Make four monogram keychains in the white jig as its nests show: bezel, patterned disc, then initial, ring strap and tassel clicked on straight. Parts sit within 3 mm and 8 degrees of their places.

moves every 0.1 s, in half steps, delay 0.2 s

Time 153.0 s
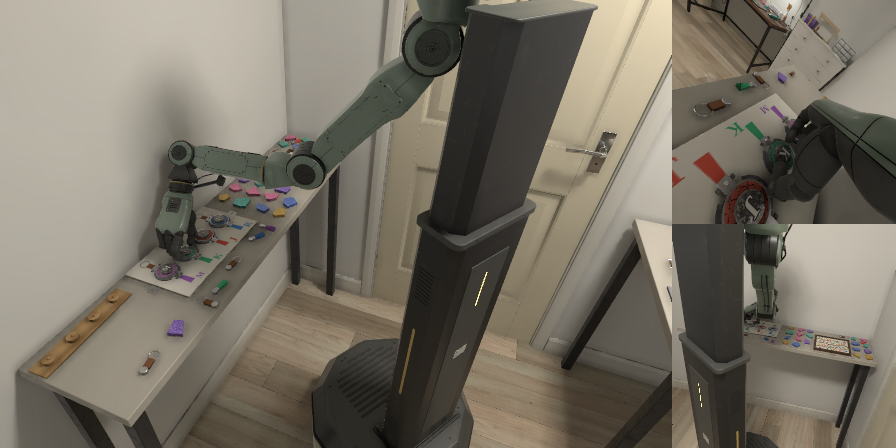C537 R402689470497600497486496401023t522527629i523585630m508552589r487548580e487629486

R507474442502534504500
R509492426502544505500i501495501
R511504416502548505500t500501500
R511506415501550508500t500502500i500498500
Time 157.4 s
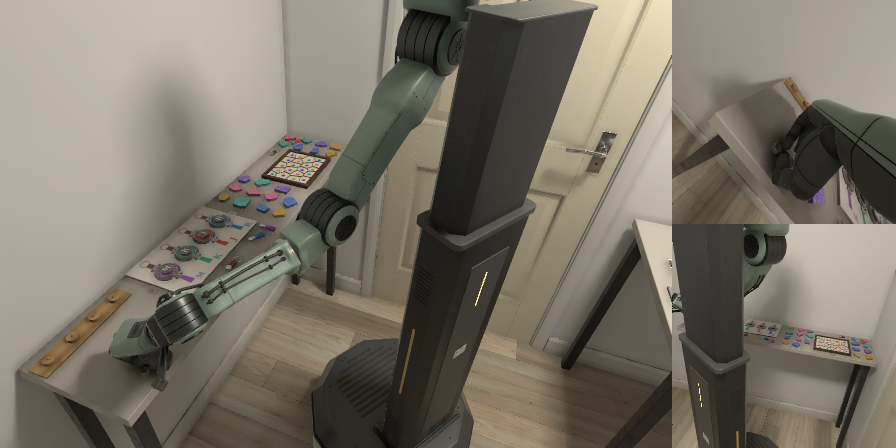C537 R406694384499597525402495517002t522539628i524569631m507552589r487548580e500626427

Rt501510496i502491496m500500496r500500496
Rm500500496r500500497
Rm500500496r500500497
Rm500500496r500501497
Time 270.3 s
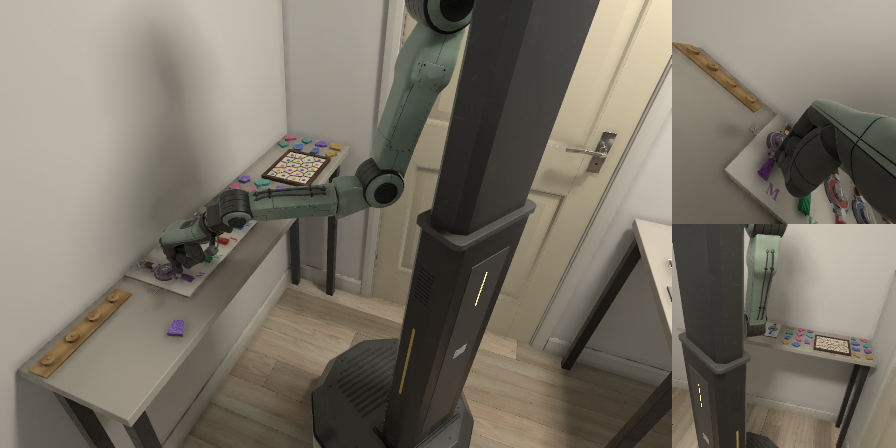C537 R405685449480598503404480520000t527553596i523556648m508552590r487548580e529629467

hold
Ri499504501
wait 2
Ri499505502
R504536500
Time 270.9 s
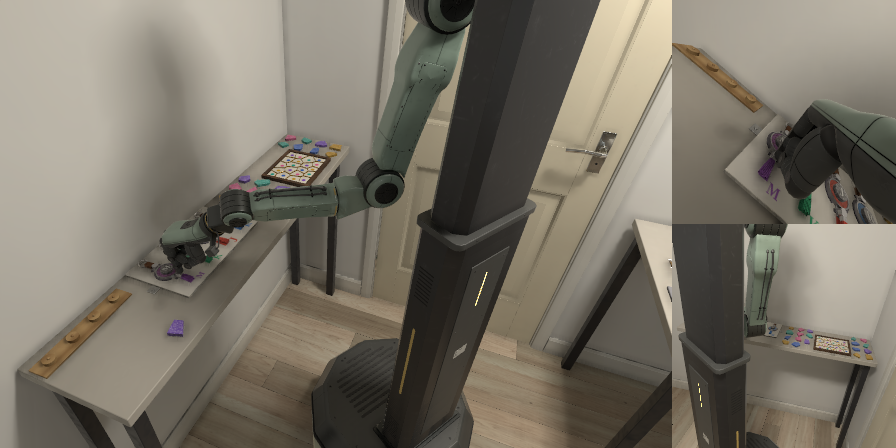C537 R405686449480598503404480520000t527552597i523556648m508552590r487548580e529629467

R503526501
R503516501
R500504500i499504501
R501492508
R506478519
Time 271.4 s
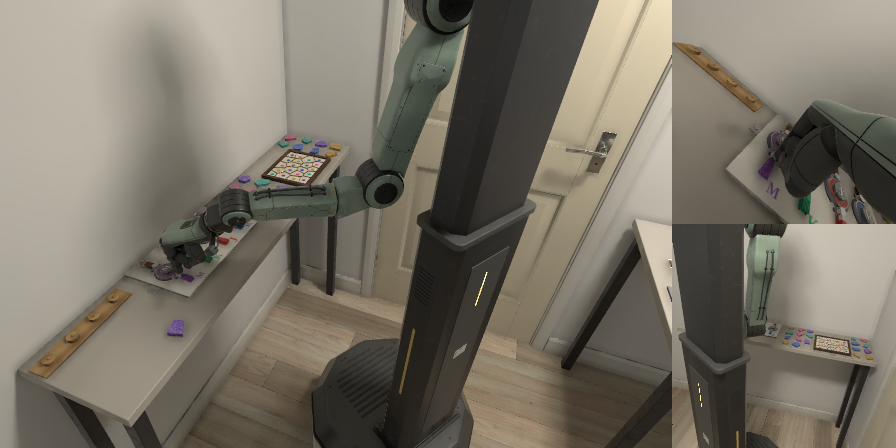C537 R406685449482598503404481520000t527553596i523558649m508552590r487548580e529629467

R516476541i500501500
R526488565i500500501
R534498581
R534500581i500499500
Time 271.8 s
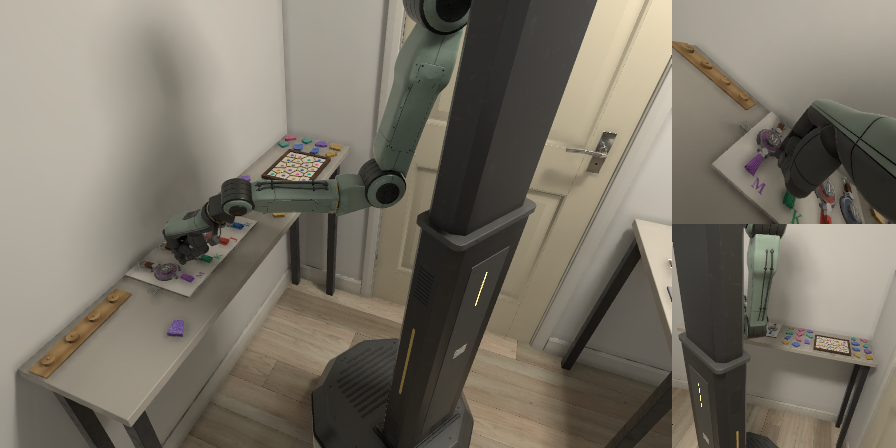C537 R408682456483598504404482520000t527553596i523558649m508552590r487548580e531630469

R527502567i500498499
R517502545
R510502524i500499500
R504502509i500499500
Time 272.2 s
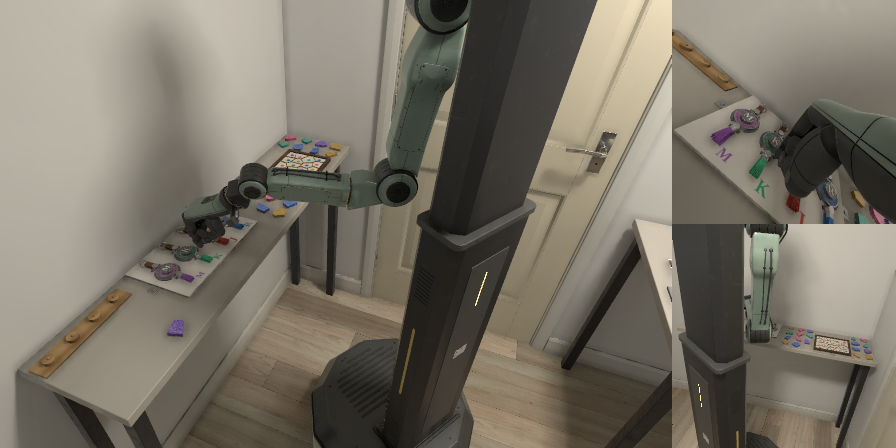C537 R414682472483598503404482520000t527553596i523556648m508552590r487548580e540631472

Ri500499500
Ri500501500
Ri500501500
Ri500501500
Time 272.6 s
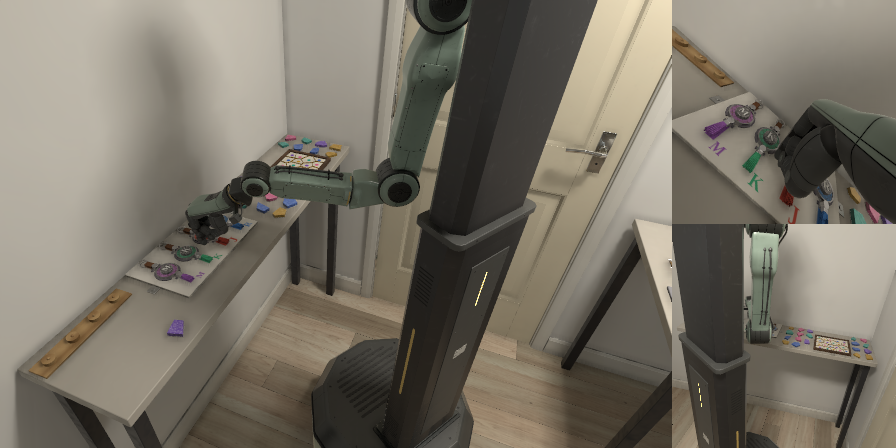C537 R415682474483598504404482520000t527553596i523556648m508552590r487548580e541631472

Ri500502501
hold
hold
R495500489i499500500
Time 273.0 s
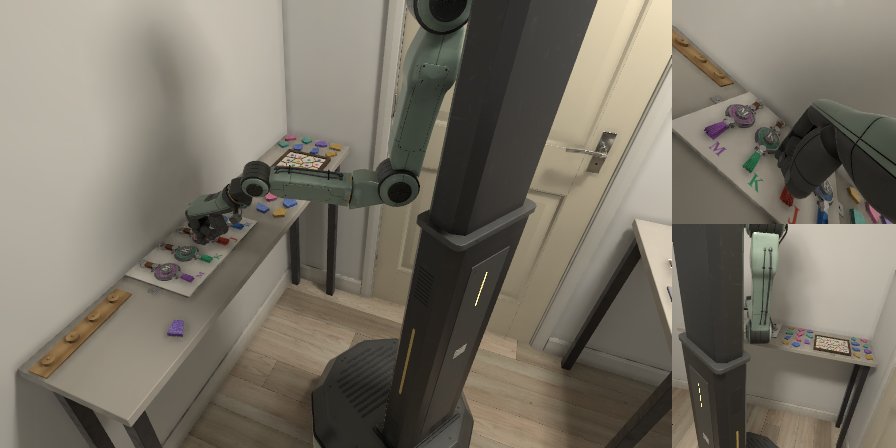C537 R415682474483598504404482520000t527553597i524557649m508552590r487548580e541631472

R490500476
R491510474
R492518477
R494518487
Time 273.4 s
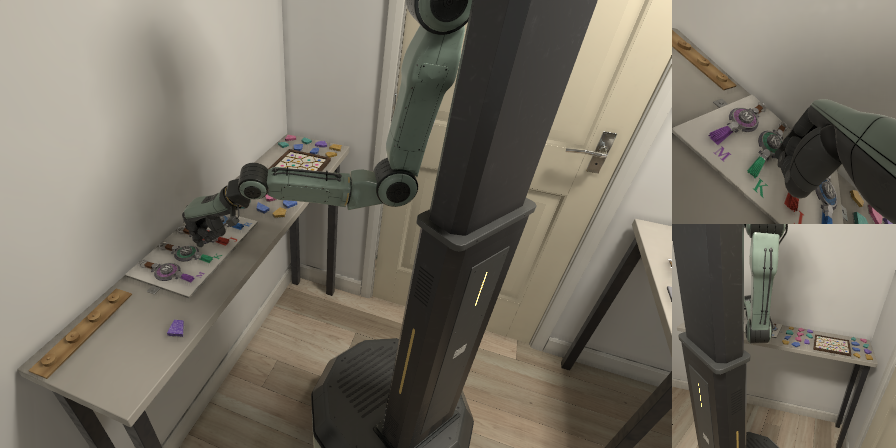C537 R414682470483598504404482520000t527553596i523558649m508552590r487548580e540631472

R498514496
R503516501
R504522500
R504530500
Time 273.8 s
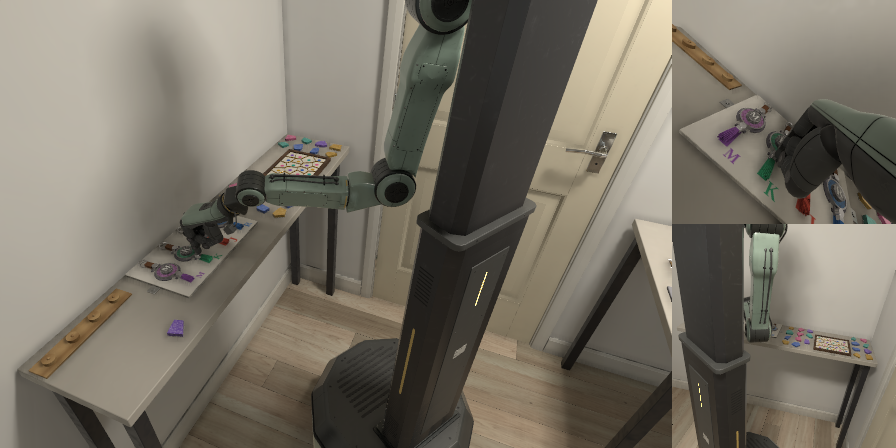C537 R413685468482598504404482520000t527553596i523557649m508552590r487548580e538631472

R506536499
R507540501i500501500
R507542501
R507542501
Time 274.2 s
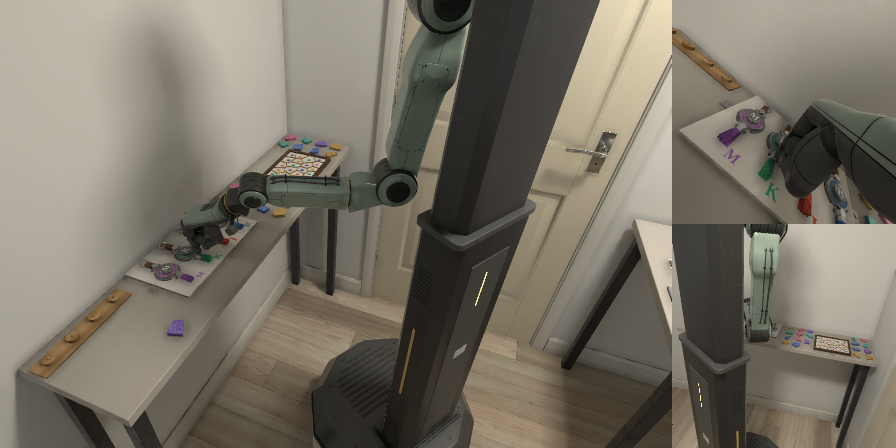C537 R413685468480598503404480520000t527553596i523557649m508552590r487548580e539631472

hold
Ri500501501
hold
Ri499503501
hold
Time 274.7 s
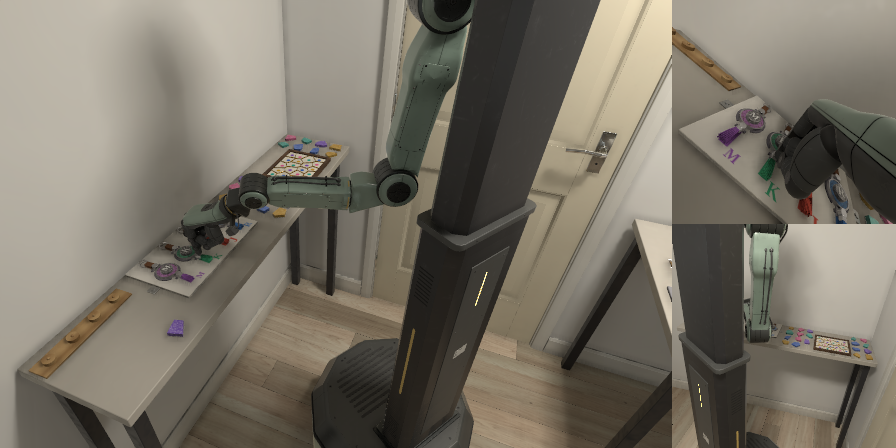C537 R413686468480598503404479520000t527552597i523556648m508552590r487548580e539631472

Ri500502501
Ri499503501
R506538499i499504501
R504528500
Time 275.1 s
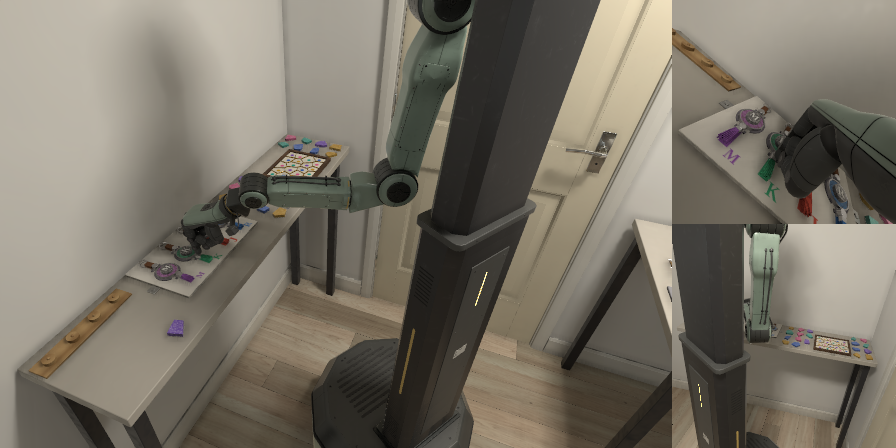C537 R413685468480598503404479520000t527553596i523557649m508552590r487548580e539631472

R504518500
R500506500i499504501
R502492504
R506480515i499504501
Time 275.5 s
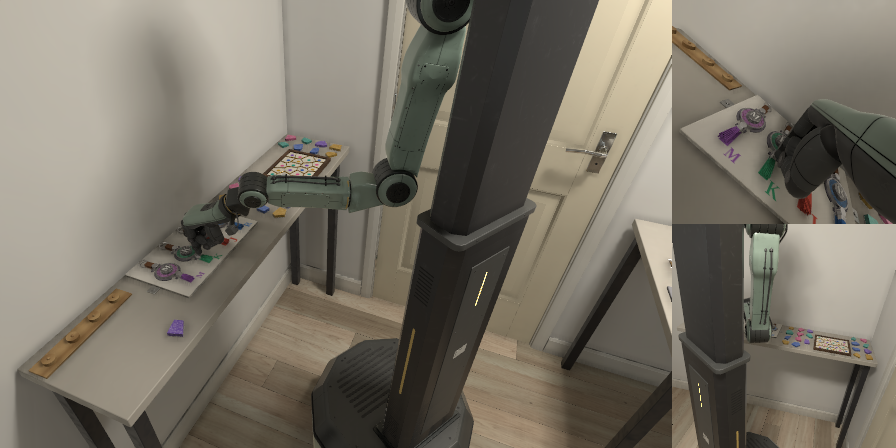C537 R413685468481598503404481520000t527553596i523557649m508552590r487548580e539631472

R513476536i500502501
R526486563500502500500i500501500
R533496580500504500500i500499500
R534500581500504500500
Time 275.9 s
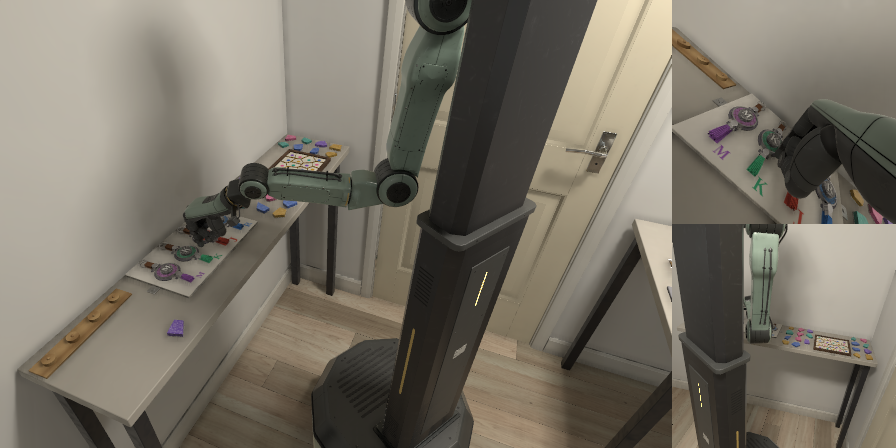C537 R415682473483598504404482520000t527553596i523559649m508552590r487548580e540631472

R529502570500504500500
R519502548
R511502530
R506500513
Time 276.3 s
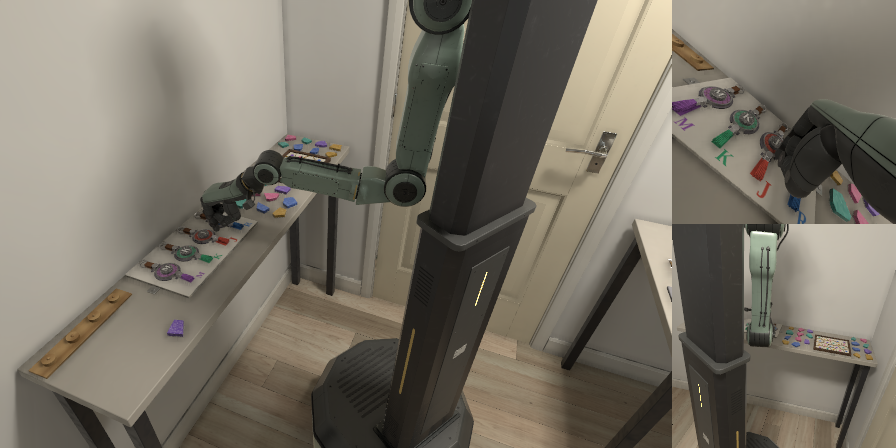C537 R422682490482598503404482523000t527553596i523558649m508552590r487548580e546631473

hold
hold
hold
hold
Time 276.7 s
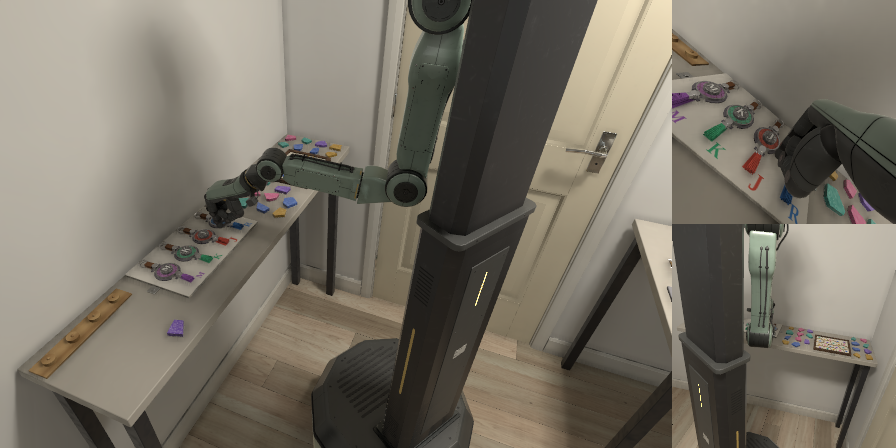C537 R423682492483598504404482523000t527553596i523558649m508552590r487548580e547631473

R508500494
R517502488
R524514485
R528526483
R519530487
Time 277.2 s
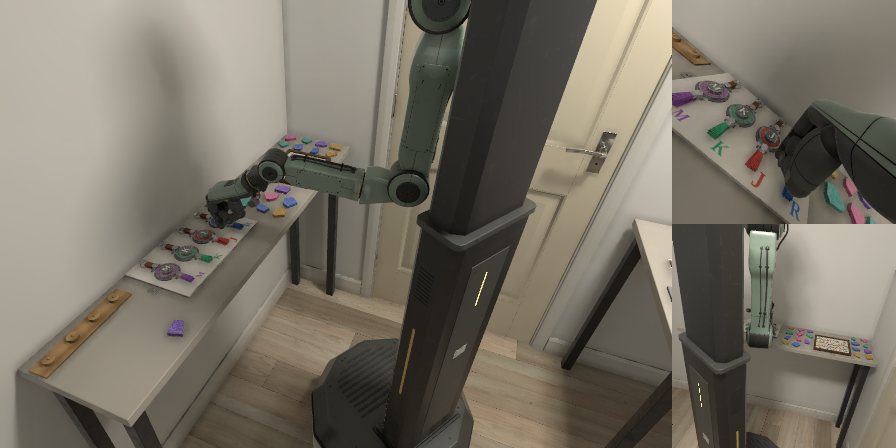C537 R424682491483598504404482523000t527553596i523558649m508552590r487548580e549631473

R505524496
R500514500
hold
R500502496
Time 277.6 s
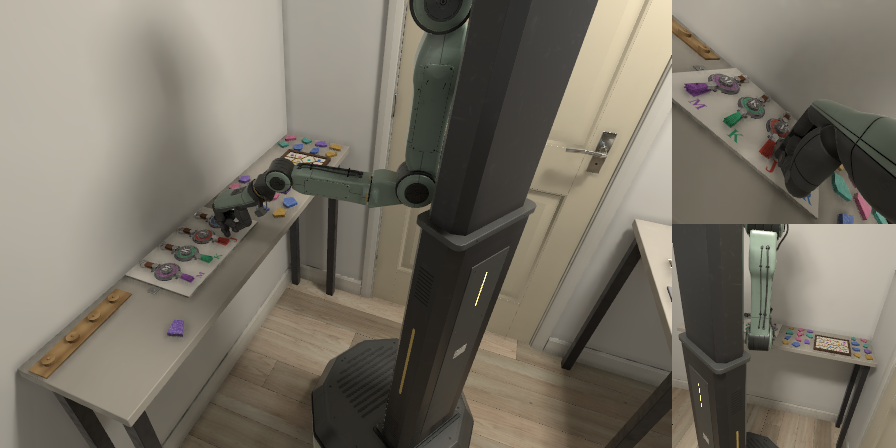C537 R428687489483598504404482523000t527553596i523558649m508552590r487548580e553631472

R500500491
R499500492
R498500496
R499500498
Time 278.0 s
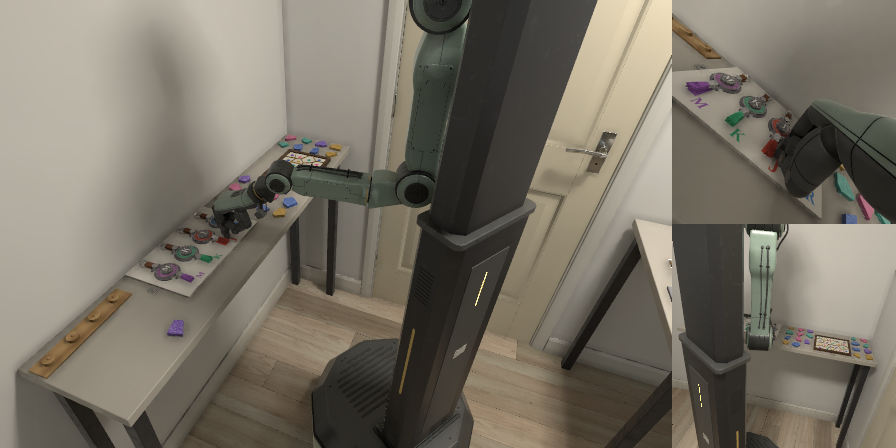C537 R428688488483598504404482523000t527553596i523558649m508552590r487548580e553631472

hold
R502500504
R502496505
R502486504
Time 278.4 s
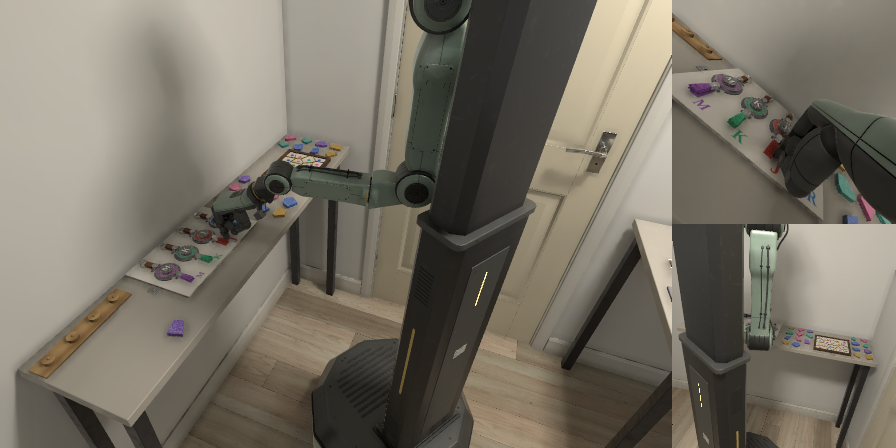C537 R428688487483598504404482523000t527553596i523558649m508552590r487548580e553631472

R499476503
R485474511
R472480521
R472488521
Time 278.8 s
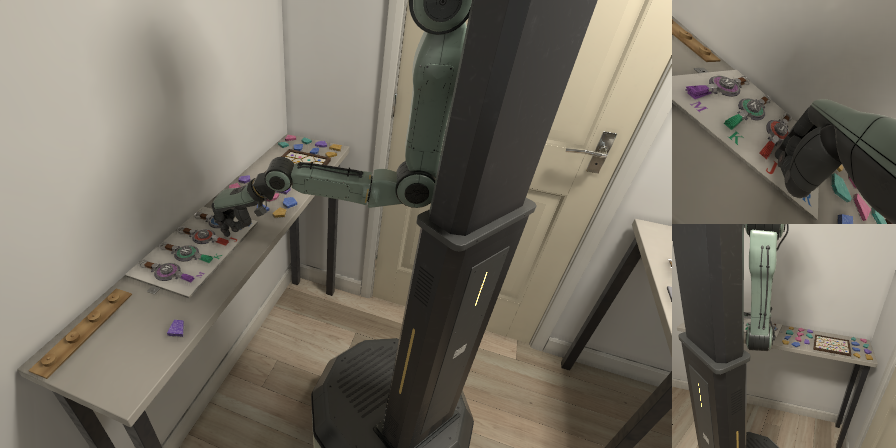C537 R428686488483598504404482523000t527553596i523558649m508552590r487548580e553631472

R479494516
R491498508
hold
hold
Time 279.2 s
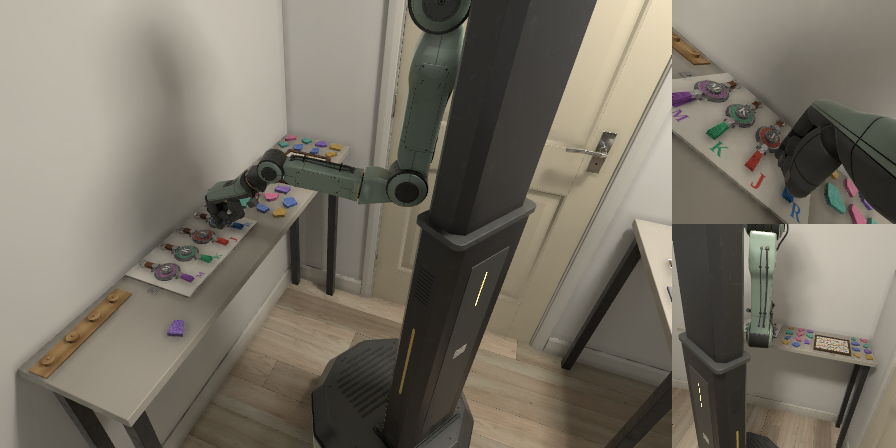C537 R423682492483598504404482523000t527553596i523558649m508552590r487548580e547631473

hold
hold
R494500487
R490502476
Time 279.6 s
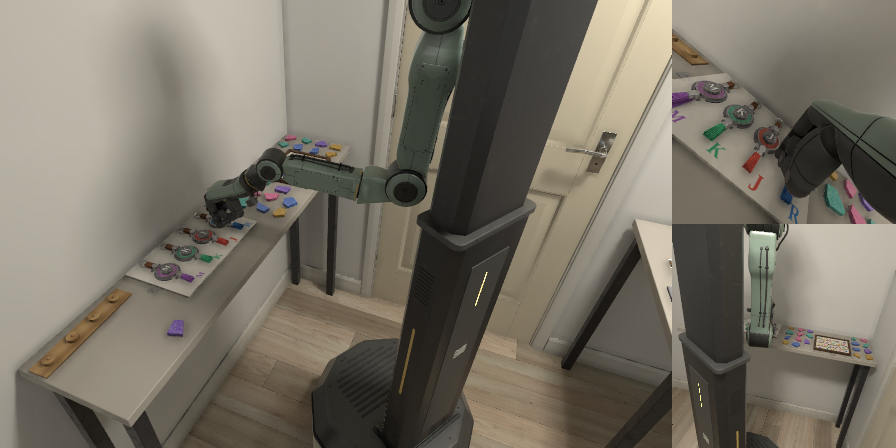C537 R423682492483598504404482523000t527553596i523558649m508552590r487548580e547631473

R491510474
R492518477
R494516487
R498512496500500500500
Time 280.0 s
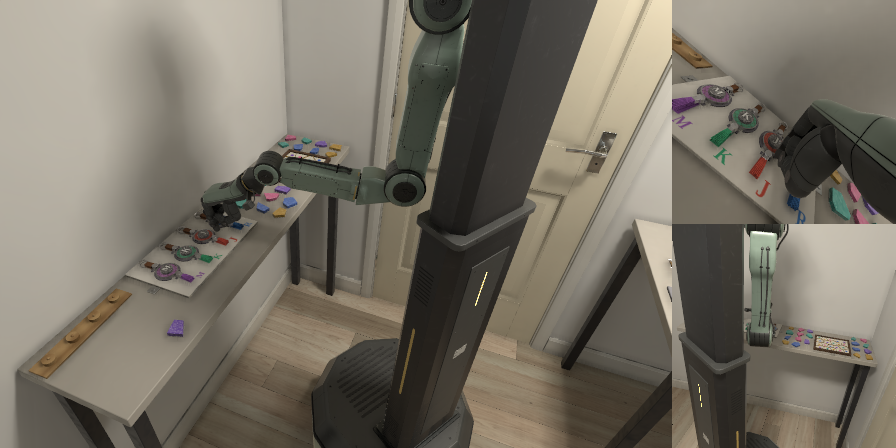C537 R421683489483598504404482523000t527553596i523558649m508552590r487548580e546631473

R502516499i500499500
R504522498
R504530500i500501500
R504536500
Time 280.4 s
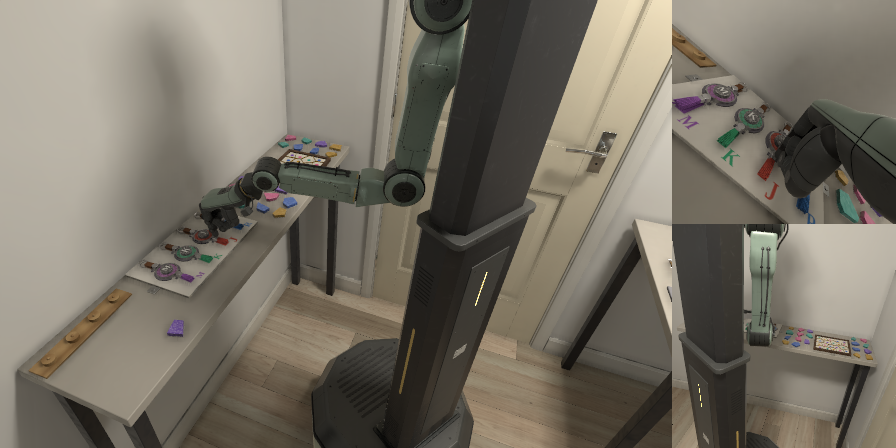C537 R420685487482598504404482523000t527553596i523557649m508552590r487548580e546631473

R506538499
R505540498
R505540498i500501501
hold
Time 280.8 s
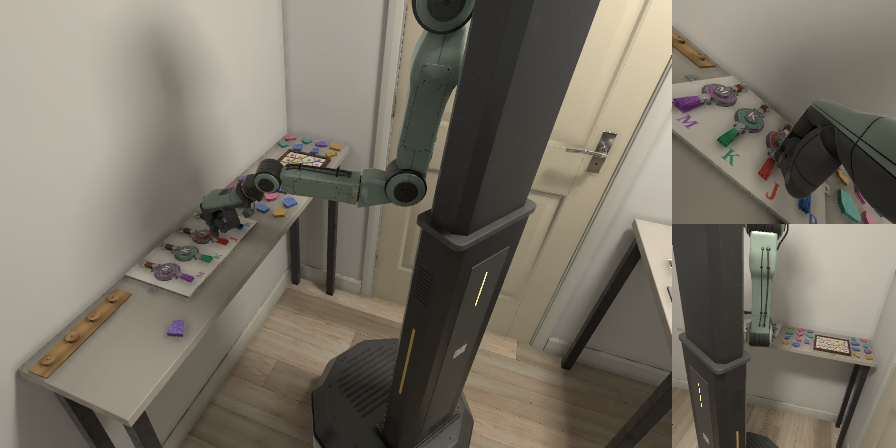C537 R420686487480598504405480523000t527552597i524555648m508552590r487548580e546631473

Ri499503501
Ri499504501
Ri499503501
hold
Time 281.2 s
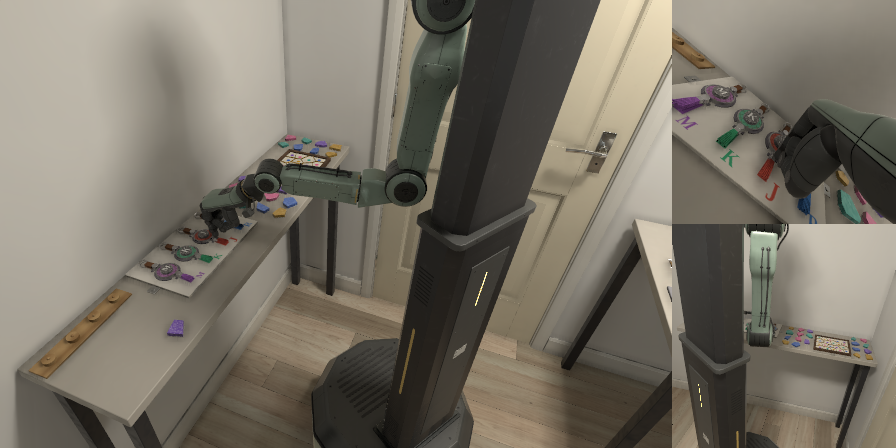C537 R420685487480598504405479523000t527553596i524555648m508552590r487548580e546631473

Ri500502501
Ri499504501
R505532498i499505502
R505522498i499506502
R502510499
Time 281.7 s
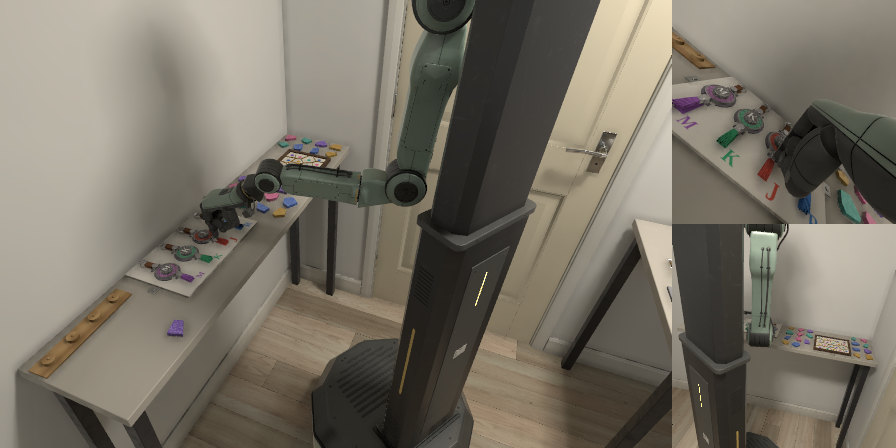C537 R420685487480598504405479523000t527553596i523555648m508552590r487548580e546631473

R501498502
R503486512500502496500
R509476526i500501500
R523482551500504500500i500498499
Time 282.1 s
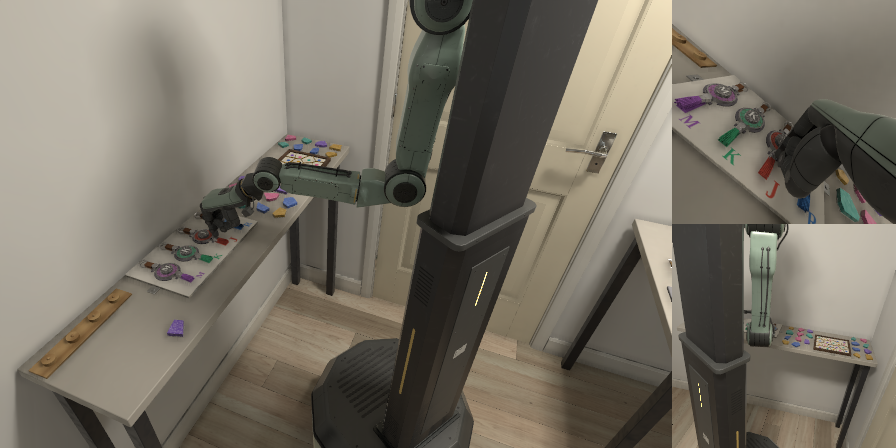C537 R421685487482598504404482523000t527553596i523560650m508552590r487548580e546631473

R533494575500508500500i500497499
R534500581500508500500i500497499
R529500575502506499500
R520500557502506499500i500499500
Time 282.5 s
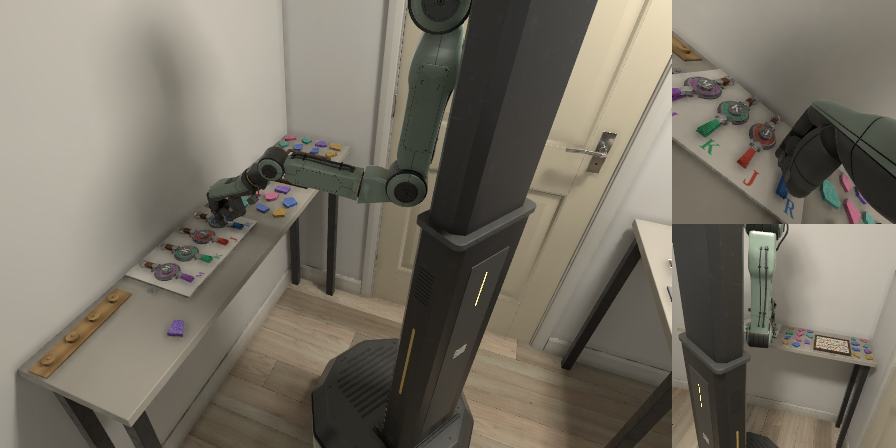C537 R425682497483599504405483526000t527553596i523559649m508552590r487548580e548631473

R513500536
R507500516
hold
hold
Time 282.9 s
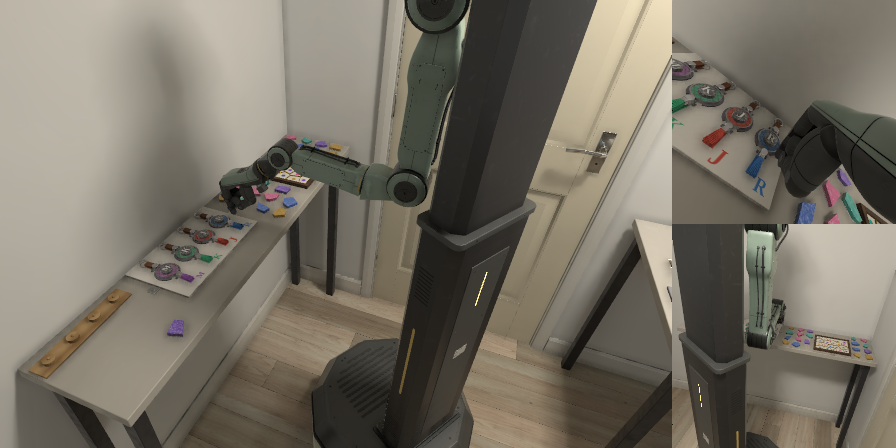C537 R430682510484599505406483530000t527553596i523558649m508552590r487548580e549631473

R500502500
hold
hold
hold
R494500487
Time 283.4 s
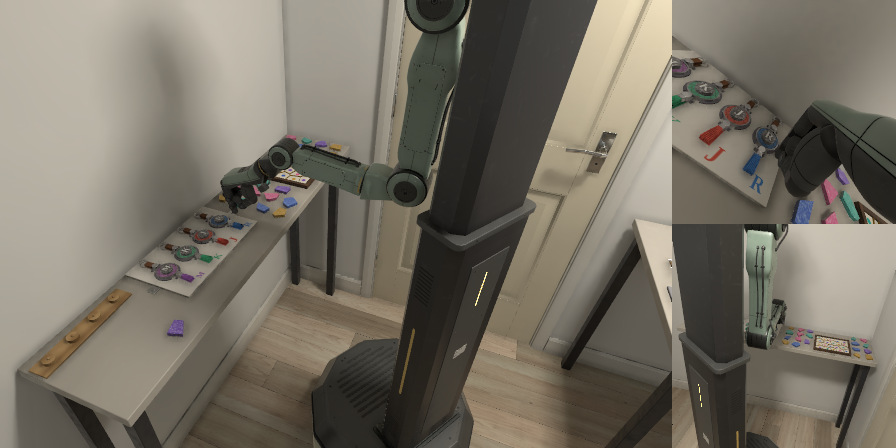C537 R430682511484599505406483530000t527553596i523558649m508552590r487548580e549631473

R490502476
R491510474
R492518477
R496518486
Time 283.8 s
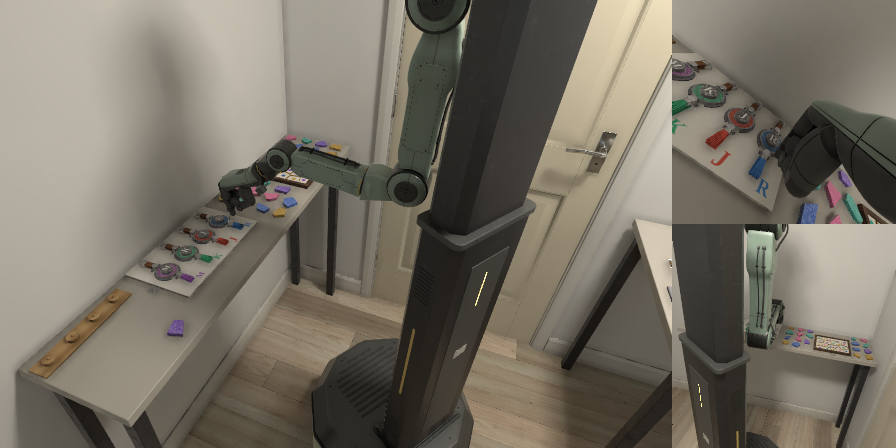C537 R429682508484599505406483530000t527553596i523558649m508552590r487548580e549631473

R498514496
R500516500
R504522498i500501500
R505530498
